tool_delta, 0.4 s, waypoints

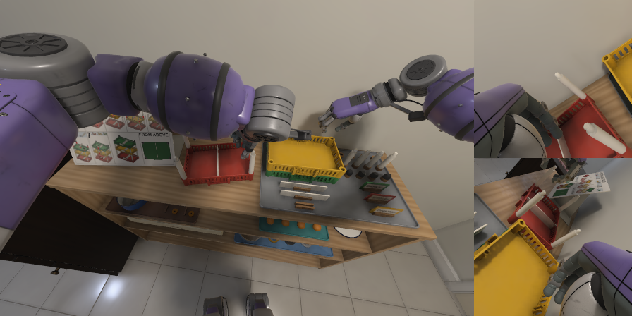R 321 347 426, 3 96 29, -99 0 12, 28, tips 15 25 124, 24 69 125, 6 68 125, -10 40 66. L 16 338 317, -20 98 0, 11 3 -99, 27, tips 15 -26 124, 24 -69 125, 6 -68 125, -10 -41 66. Base. Head -4 50. Camera 528, 0 76 64, 100 0 0

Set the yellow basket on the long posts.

R487444541502491503501t500500500i500500500m500500500r500500500 L617485506503495523499t500501500i500500500m500500500r500501500 B500500500 E500500
